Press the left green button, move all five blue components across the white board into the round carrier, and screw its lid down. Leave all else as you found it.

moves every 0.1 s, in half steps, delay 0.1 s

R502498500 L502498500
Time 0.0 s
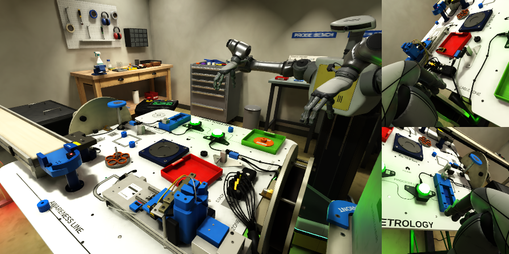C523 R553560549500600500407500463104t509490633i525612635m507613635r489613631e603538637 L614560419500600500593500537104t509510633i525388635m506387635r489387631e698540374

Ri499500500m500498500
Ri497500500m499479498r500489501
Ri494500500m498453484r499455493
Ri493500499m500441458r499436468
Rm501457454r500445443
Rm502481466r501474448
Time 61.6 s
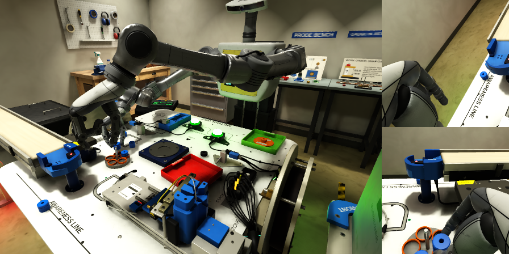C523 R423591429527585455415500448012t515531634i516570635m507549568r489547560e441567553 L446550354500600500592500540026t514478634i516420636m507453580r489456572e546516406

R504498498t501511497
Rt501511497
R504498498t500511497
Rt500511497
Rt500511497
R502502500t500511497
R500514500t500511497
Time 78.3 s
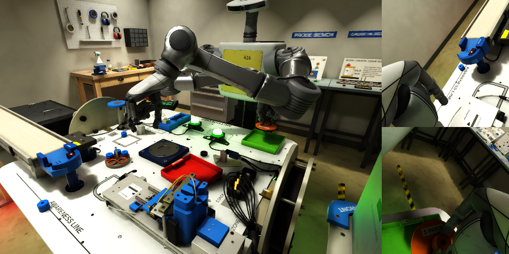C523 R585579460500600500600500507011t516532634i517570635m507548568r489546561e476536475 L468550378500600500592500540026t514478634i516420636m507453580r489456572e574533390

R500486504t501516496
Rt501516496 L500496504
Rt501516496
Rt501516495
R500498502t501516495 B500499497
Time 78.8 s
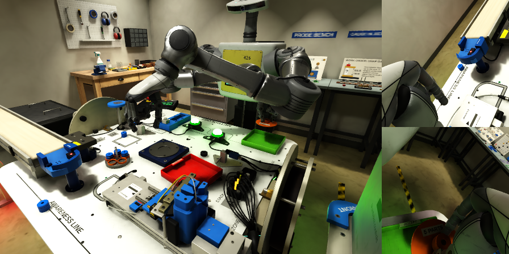C523 R585578460500600500600500508011t515532634i517570635m507548568r489547560e476535475 L468550378500600500592500540026t514478634i516420636m507453580r489456572e573532390

Rt501516495 B502498487
Rt501515495 B503495473
Rt501515495 B505492459
Rt501515496 B506490446
Rt501516496 B507488436
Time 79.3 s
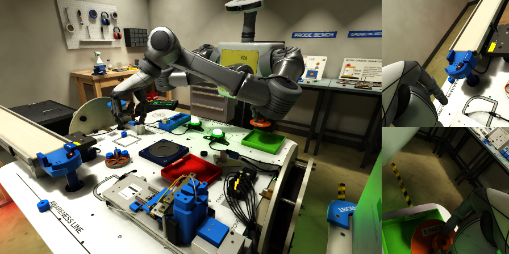C523 R571578461500600500600500494011t516532634i517570635m507548568r489547560e466535488 L444550396500600500596500527026t514478634i516420636m507453580r489456572e554532393

Rt501516496 B507487428
Rt501516496 B508486424
Rt501516495 B508486422
Rt501516495 B508485424
Rt502516495 B508486428
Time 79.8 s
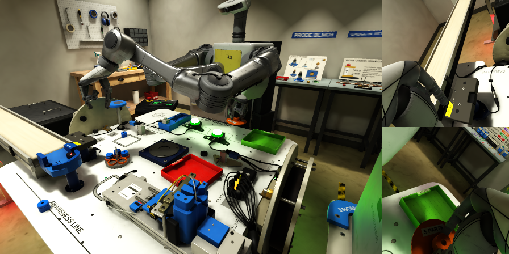C523 R547578468500600500595500470011t516532634i517570635m507548568r489547560e451535522 L407550436500600500600500503026t514478634i516420636m507453580r489456572e510532408

Rt501516495 B507488436
Rt501516495 B506490446
Rt501515495 B504492458
Rt502515495 B503495472
Rt502516496 B501498487
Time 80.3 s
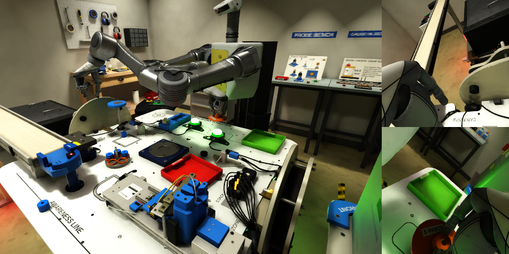C523 R530578477500600500589500454011t516532634i517570635m507548568r489547560e446535547 L387550470500600500599500486026t514478634i516420636m507453580r489456572e483532424

Rt502516496
Rt502516496
Rt502516495
Rt502516495
Rt502516495
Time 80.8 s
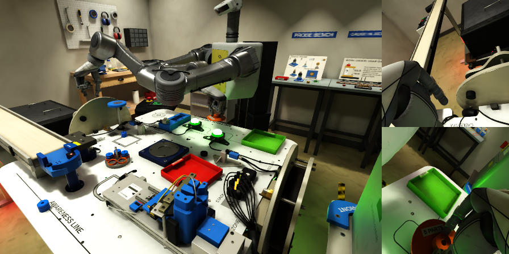C523 R530578477500600500588500453011t516532634i517570635m507548568r489547560e446535548 L387550471500600500599500485026t514478634i516420636m507453580r489456572e483532424

Rt502515495
Rt502515495
Rt502516496
Rt502516496
Rt502516496
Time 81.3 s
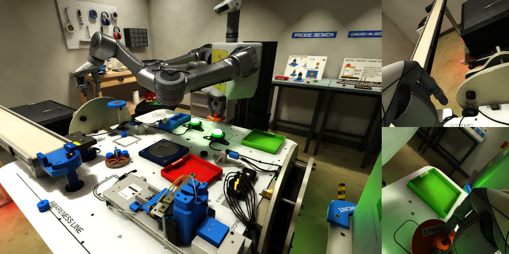C523 R530578477500600500588500453011t515532634i517570635m507548568r489547560e446535548 L387550471500600500599500485026t514478634i516420636m507453580r489456572e483532424

R491498507500504500500t502516495 L507502493502498500500t500499500i500503499
R472498515500512500500t502516495 L519508474504494500500t500495500i500507499m500500498r500500499
R451500525500522500500t502516495 L532516449508488499500t500499500i500502500m500500499r500501500
R432500533500532500500t502515496 L542524426510482497500i500499500m500500501
R417500539500538500500t502515496 L550528413514478498500m500500501
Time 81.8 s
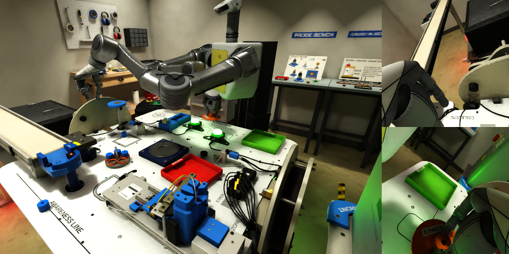C523 R521578481500600500581500441011t516532634i517570635m507548568r489547560e441536559 L393553461500600505600500493022t514476634i517423635m507453579r489457571e490537416

R413500543500540500500t502515496 L555530407514478500500
R411500542500540502500t502516495 L557530404514478500500r500499500
R411498542500540502500 L557532402514478500500
R411498542500540500500 L557532404514476500500
R411500542502540500500 L555532403516476502500
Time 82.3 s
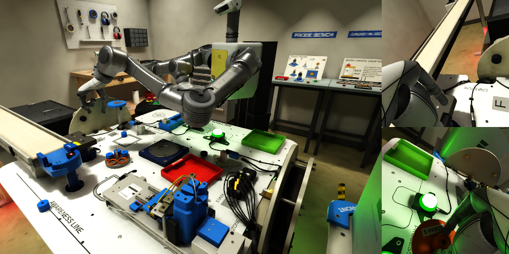C523 R495578493501600499551499414011t516532634i517570635m507548568r489547560e436539586 L408563434496598520599500516024t514477634i517421635m507453580r489456572e511546401

R411500542502540502500 L555532403514478502500e585516457
R409500542500540502500 L557532402514478502500
R409498540500540502500 L559530404514478504500
R411500542500540500500 L559532406513476506500
R411500542502540500500 L557532406513476506500
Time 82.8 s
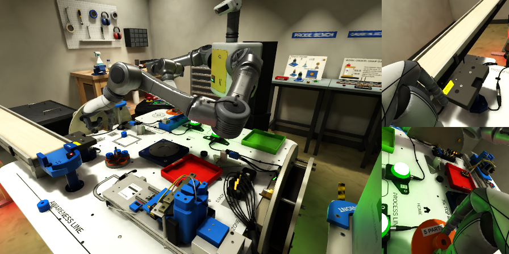C523 R473578502501600499521499402011t516532634i517570635m507548568r489547560e438539609 L421570411489595530594501534024t514477634i517421635m507453580r489456572e535550391

R409500542502540502500 L557532406513478506500
R409500540500540502500 L553532401513478506500
R411498540500540502500 L543534398515476506500
R413500541500540502500 L523534398515474508500
R413500541500538502500 L497532397513474509500
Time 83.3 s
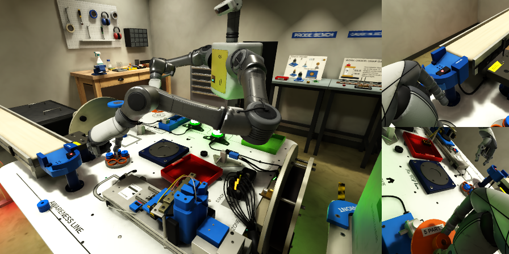C523 R448578513500600499481500402011t516532634i517570635m507548568r489547560e442538625 L432580383474588539584500555024t514477634i517421635m507453580r489456572e553553389

R421500538500534500500 L471530400511474509500
R436498529500528500500 L448528408511474509500
R458498519500520502500 L433528418509478509500
R481500512502510502500 L421528429507482509500
L414526442503484506500
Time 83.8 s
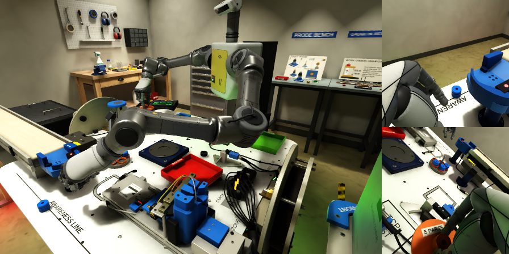C523 R435579518500600500464500407011t516532634i517570635m507548568r489547560e444538631 L418587361462582543573499568024t514477634i517421635m507453580r489456572e537557393

L410524460500488504500
L420522477498494502500
L437514489
L460506498
L482498502
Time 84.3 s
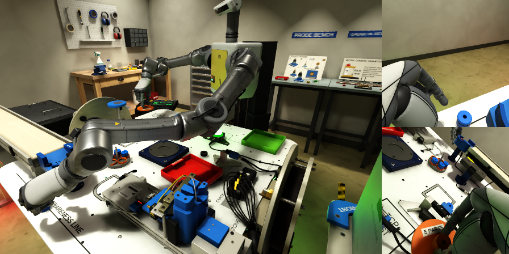C523 R435579518500600500464500407011t516532634i517570635m507548568r489547560e444538631 L400593354458581542570499572024t514477634i517421635m507453580r489456572e512551402

L495496506
hold
hold
hold
hold
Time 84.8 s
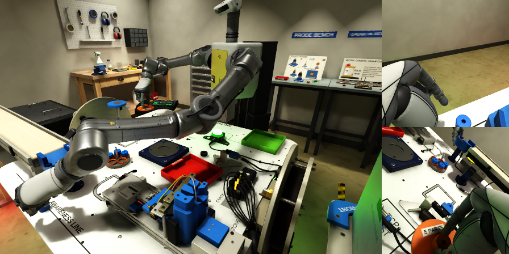C523 R435579518500600500464500407011t516532634i517570635m507548568r489547560e444538631 L399593354458581541570500572024t514477634i517421635m507453580r489456572e511551403

L501494506
hold
L504494504
hold
hold
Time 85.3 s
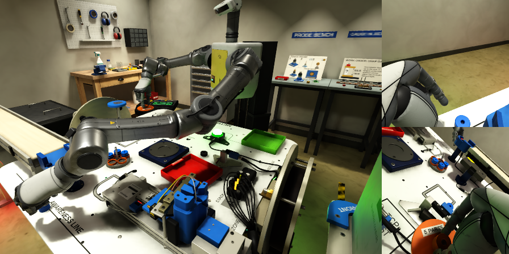C523 R435579518500600500464500407011t516532634i517570635m507548568r489547560e444538631 L399593354458581541570500572024t514477634i517421635m507453580r489456572e511551403

L497508510
L490518515
L483528522
L481532522
L485530523
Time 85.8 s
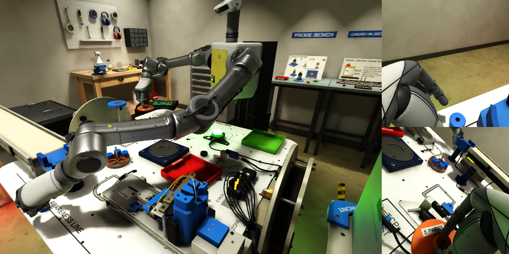C523 R435579518500600500464500407011t516532634i517570635m507548568r489547560e444538631 L395599358458581541570500572024t514477634i517421635m507453580r489456572e507552407

L490520517500498502500t500498500
L497510512t501495500i500504500
L499502508t501492500i499508500
L501500506t501496500i500511500
Lt501497500i500504500
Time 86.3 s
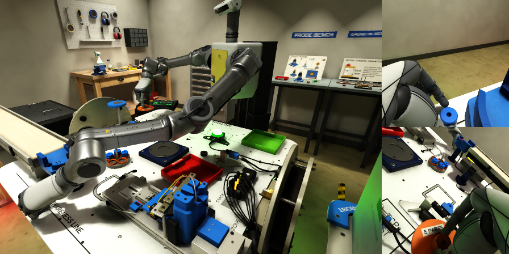C523 R435579518500600500464500407011t516532634i517570635m507548568r489547560e444538631 L393602359457581541569500572014t515471634i516428635m507453580r489456572e505553409

L504496504t500497500i500501500
Lt500496499i500503499r500500499
Lt501493498i501508498m500500497r500500497
Lt501490497i502512497
Lt501490497m500500496r500500497
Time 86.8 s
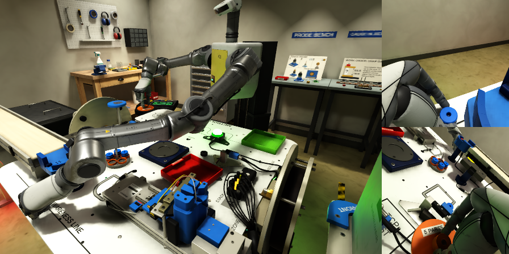C523 R435579518500600500464500407011t516532634i517570635m507548568r489547560e444538631 L393602359457581541569500572012t515470634i517430635m507453577r489456569e504553409

Lt500490497m500500497r500500497
L506496505t501490498m500500497r500500497
L508496505t501490498m500500497r500500497
Lt501490498m500500497r500500497
hold
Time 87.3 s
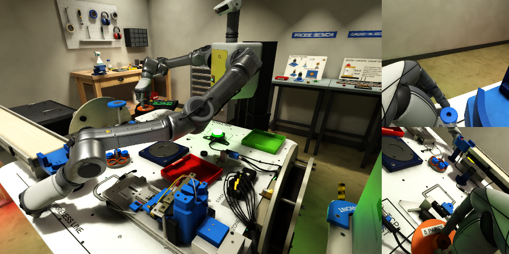C523 R435579518500600500464500407011t516532634i517570635m507548568r489547560e444538631 L394602359457581541569500572012t515470634i517430635m507453573r489456564e505554408

Lt501490497m500500497r500499497
hold
Rt502514496i501486496 L508488501t501490497m500500497r500499498
R504496500t502513497i501487497 L517474494
Rt502512497i502488497 L530458483500502500500t501490498m500499498r500499499
Rt502511497i502488497 L547448475500504500500
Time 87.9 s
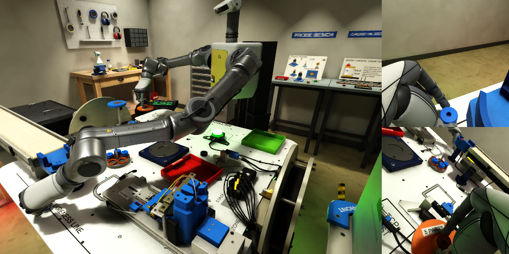C523 R436578518500600500464500407011t516532634i516570635m507548568r489547560e444538630 L395599358457581541569500572012t515469633i517430635m507453569r489455561e509554406

L564452483500508500500
Rt502510497 L584468503500512500500e594514452
Ri501489497 L591480532500516500500
R504498502 L584484560502518500500
L574486579502518500500
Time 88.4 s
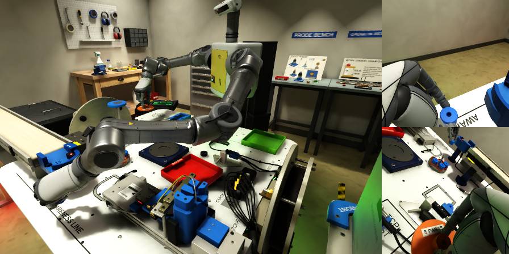C523 R436578518500600500464500407011t515532634i516570635m507548568r489547560e444538630 L416591360462581544576501565012t515469634i517430635m507452568r489454561e534558394

L565486588502518500500
Rt502510498 L558488593502518498500
L552488596502518498500
L541488601502520500500
L531488604502520500500
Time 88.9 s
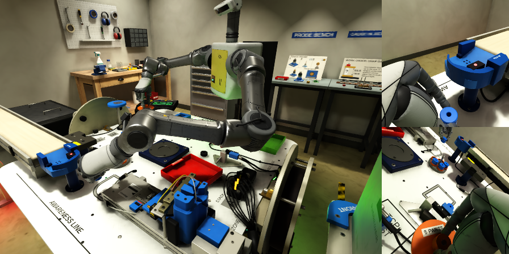C523 R436578518500600500464500407011t515531634i516570635m507548568r489547560e444538630 L429588381468582548584501554012t515469634i517430635m507452568r489454561e554561392

L520488607502518498500
L512490610502518498500
L506494605502516500500
L504504593502514500500
L502516569502512500500
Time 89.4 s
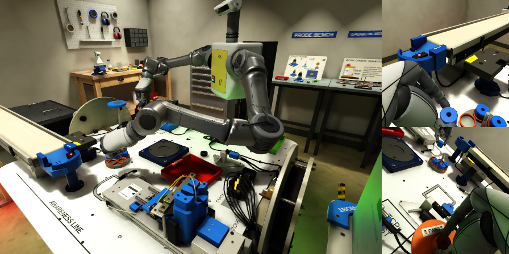C523 R436578518500600500464500407011t515531634i516570635m507548568r489547560e444538630 L433587410476581553591501541012t515469634i517430635m507452568r489454561e556565393

L502526538
L502526516
hold
hold
R502498502498500500500
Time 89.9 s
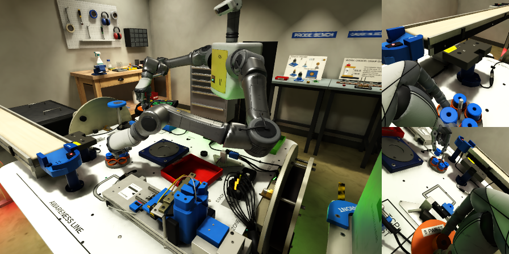C523 R436578518500600500464500407011t515531634i516570635m507548568r489547560e444538630 L433591415477581554592500538012t515469634i517430635m507452568r489454561e556568395

hold
hold
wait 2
L500498500
hold
L500500500
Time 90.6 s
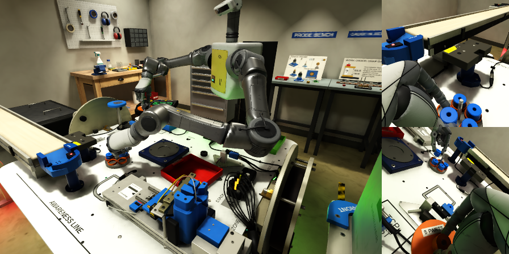C523 R436578518500600499464500407011t515531634i516570635m507548568r489547560e444538631 L433591415477581554592500538012t515469634i517430635m507452568r489454561e556568395

hold
hold
L500510504
L497524506
L497528506
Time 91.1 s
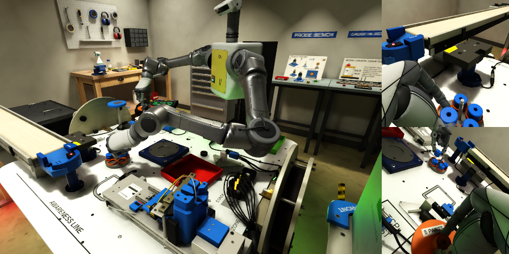C523 R436578518500600499464500407011t515531634i516570635m507548568r489547560e444538631 L432594415477581554592500538012t515469634i517430635m507452568r489454561e556569396

L500522504
L502516504500500500500t503490498m500499499r499499499
L502514502
L502508502t503490498
Lt503490497i500510497
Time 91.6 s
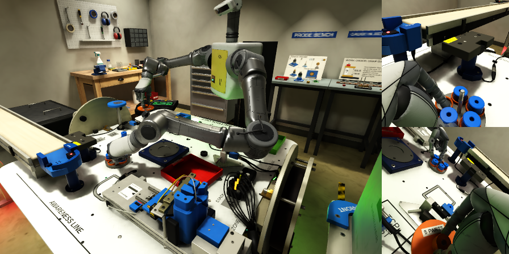C523 R436578518500600499464500407011t515531634i516570635m507548568r489547560e444538631 L432599415478581554592500538013t515469634i517430635m507451567r489453560e556572397

Lt503490497
Lt503490498
Lt503492498i501508498
R499500506 Lt501497500i500503500
R497502508502500500500 L502500502t500501500i500499500
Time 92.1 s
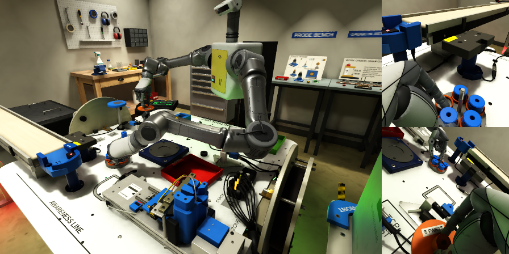C523 R436579519500600500464500407011t515531634i516570635m507548568r489547560e444538631 L432599415478581554592500538014t515470634i516430635m507451567r488453560e556572397

hold
Lt500501500i500499500
Lt500501500i500499500
L502494502t500503500i500497500
L502476502i500497500
L502454502i500497500m500501503r500501502
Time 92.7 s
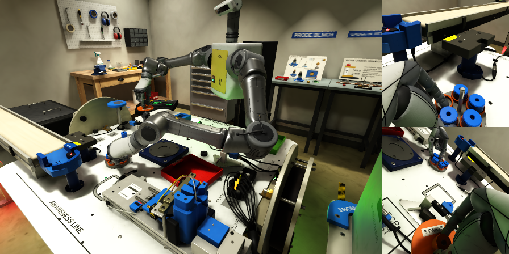C523 R435579519500600500464500407011t515531634i516570635m507548568r489547560e444538631 L432599415478581554592500538018t515473634i516427635m507451567r488453560e556571397

L502430502t500501500i500498500m500501506r501502506
L499414506t500501500m500501506r501503507
L496406520494504497500i500499500m500500507r501502507
L489416541491510495500t500502500i500498500m500500503r500501505
L480450572483516494500t499503500i500498500m500500502r500500504
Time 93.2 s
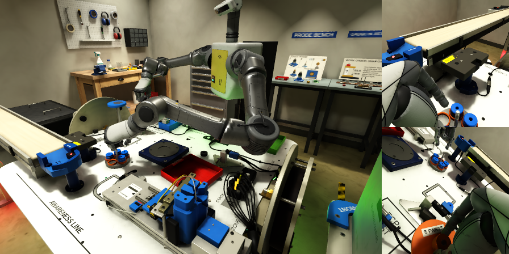C523 R435579519500600501464501407011t515531634i516570635m507548568r489547560e444538631 L432580417479583552593500537020t514475634i516424635m507452575r490456568e551562392

Rt501510498i502489497 L473488598475522491500i500498500m500500502
L470514611471524491500
Rt501510498 L470524611471524493500m500500502
Rt501510497 L469528613470524495500m500500502
L472526612470524497500
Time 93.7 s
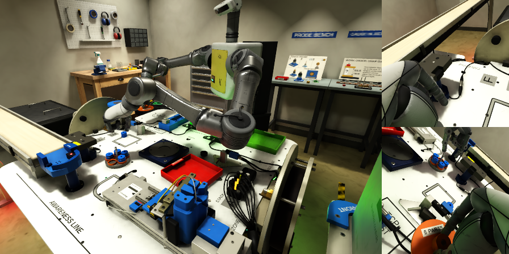C523 R435579519500600501464501407011t515531634i517570635m507548568r489547560e444538631 L425580442494594535598499518024t514477634i516421635m507452578r489456571e530562398

L472526612470526499500m500500502
L472528612470524499500
L474528608472522499500
L477524600474522501500
L481518578478518502500
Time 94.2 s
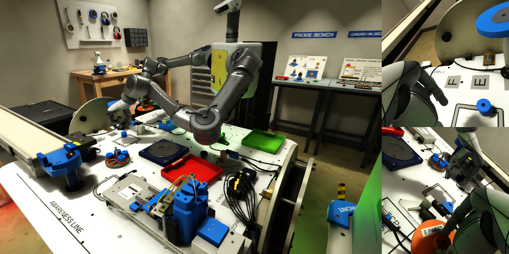C523 R435579519500600500464500407011t515531634i517570635m507548568r489547560e444538631 L417589471501600507600499495024t514477634i516421635m507453580r489456571e508564412

L488514557484512502500
L495506530
L501502508498502502500
L502498500
hold
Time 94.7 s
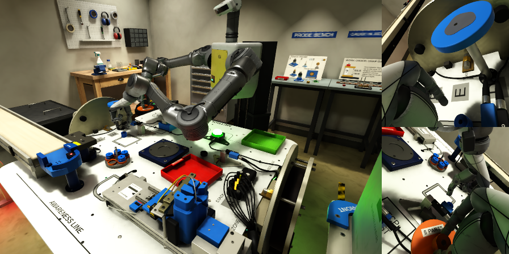C523 R435579519500600500464500407011t515531634i517570635m507548568r489547560e444538631 L415591478500600499599500490024t514477634i516421635m507453580r489456571e503564417

hold
hold
hold
L502500498
hold
hold
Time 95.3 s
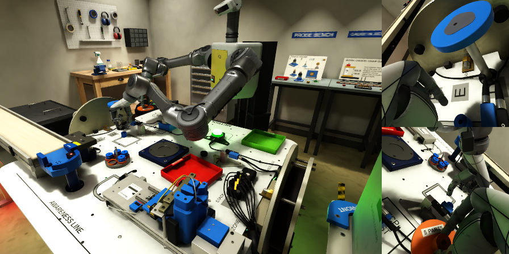C523 R435579519500600500464500407011t515531634i517570635m507548568r489547560e444538631 L414591478500600500599500490024t514477634i516421635m507453580r489456571e503564417

hold
L504510500
L504522500
L502534502
L502538502e508514505
L502536502
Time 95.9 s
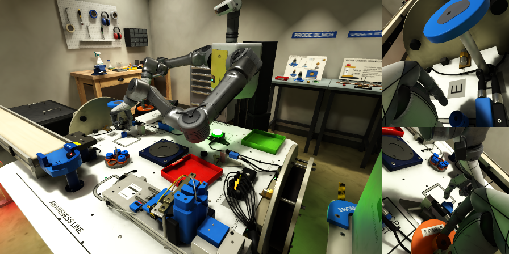C523 R435579519500600500464500407011t515531634i517570635m507548568r489547560e444538631 L414598479500600500599500489024t514477634i516421635m507453580r489456571e504567418

L502526500502500500500t500499500i500502500
L502516502t501496500i500505500
Lt501492500i500508500
Lt502490500i500505500
L502498500t500497500i500505500
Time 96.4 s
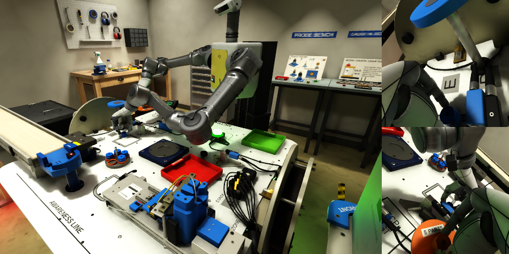C523 R435579519500600500464500407011t515531634i517570635m507548568r489547560e444538631 L414602479500600501599500489014t515471634i516428635m507453580r489456571e506569418

Lt500498500i500505500
Li501505499
Lt500493499i501507498m500500498r500500498
Lt501489497i502510497m500500496r500500497
L502496500t501489497r500500497
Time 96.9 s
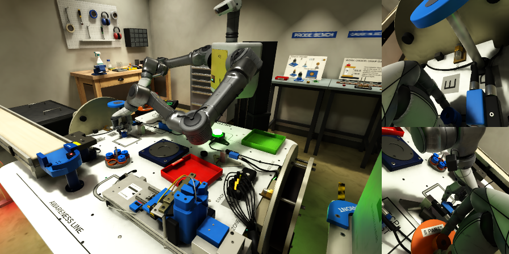C523 R435579519500600500464500407011t515531634i517570635m507548568r489547560e444538631 L414602479500600501599500489013t515470634i517430635m507452578r489456569e506569418

R504498498500500502500 L504480496t501488497i501511497m500500497r500500497
R506498497 L506462487500502500500t501489497m500500497r500500497
L507454456500506500500t501489497m500500497r500500497
L510456425500508500500t501489497m500500497r500500497
L515456405500510500500t501489497m500500497r500499497
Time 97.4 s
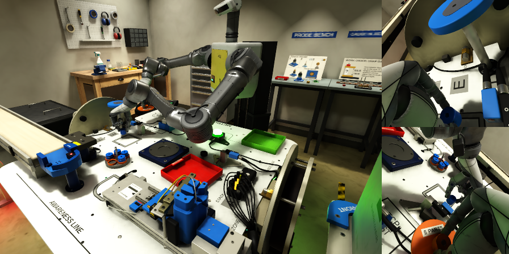C523 R436579519499600500464500407011t515531634i517570635m507548568r489547560e444538631 L415594471500600500599500486012t515469634i516430635m507452573r489456565e508564412

L517454397500510500500
L516454395500510500500t501489497m500500497r500499497
L515454397500510500500t501489497m500500497
L515454397500510500500t501489497r500499498
L515454397500510500500t501489497m499499498r499498499
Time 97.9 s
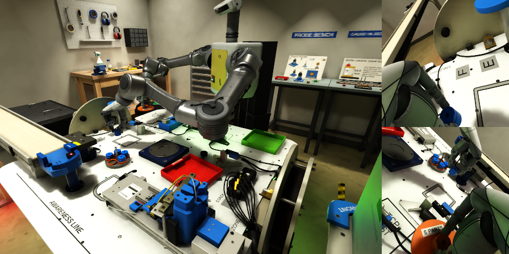C523 R436579519499600500464500407011t515531634i517570635m507548568r489547560e444538631 L419583444500600500597500477012t515469634i516430635m507452569r489455561e521551397

L515454397498510500500t501489497
L515458399498510500500t501489497
L515480401500510500500t501489497
L514510407500510500500t501489497
L509548435t501489497e519504494
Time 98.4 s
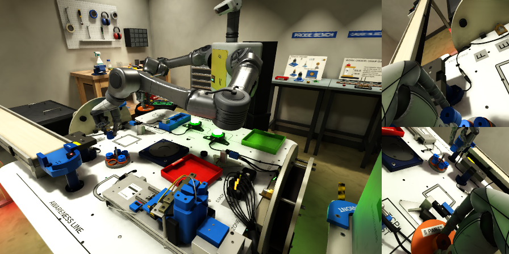C523 R436579519499600500464500407011t515531634i517570635m507548568r489547560e444538631 L423577418500600500595500468012t515469634i516430635m507451568r488453560e531541390

L506572468t501489497
L503570494500502500500t501489497
L502550502t501489497
L502524502498500500500t501489497
Lt501489497
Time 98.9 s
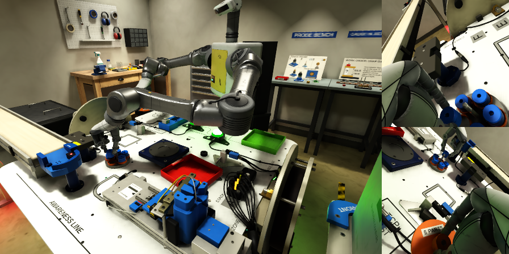C523 R436579518499600500464500407011t515531634i517570635m507548568r489547560e444538631 L423591413500600500594500466012t515469634i516430635m507451568r488453560e533546390

R502498502 Lt501489497
Lt501489497
Lt501489497
Lt501489497
L502496504t501489497
Lt501489497
Lt501489497
Lt501489497
